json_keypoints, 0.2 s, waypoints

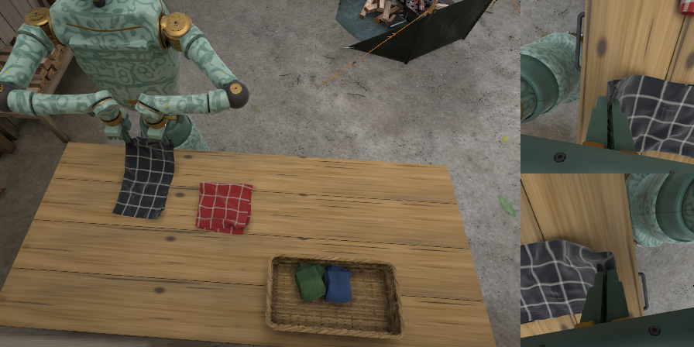R 345 17 931, -3 0 -100, -100 0 3, 2. L 348 175 931, -3 0 -100, 99 -11 -3, 3. Base. Camera 1001 564 1900, -48 -1 -88, -5 100 1
{"right": {"points": [348.7, 17.3, 1051.2, 356.6, 17.3, 930.9, 334.1, 17.3, 931.5]}, "left": {"points": [351.7, 175.2, 1051.4, 359.3, 174.0, 931.1, 336.5, 176.5, 931.9]}, "base": [0.0, 0.0, 0.000]}

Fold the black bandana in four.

{"right": {"points": [389.4, 12.1, 1049.9, 397.2, 11.9, 929.7, 376.0, 12.0, 930.2]}, "left": {"points": [393.2, 170.1, 1050.0, 402.3, 168.4, 929.7, 377.7, 171.2, 930.3]}, "base": [0.1, 0.3, 0.001]}
